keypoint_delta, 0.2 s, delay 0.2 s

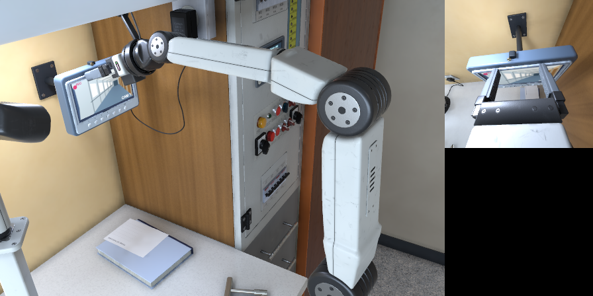R -251 251 824, -79 34 51, 54 0 84, 68. Camera 1690, -2 47 88, 100 4 0

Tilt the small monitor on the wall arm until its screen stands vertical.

R550509467499500501500500501
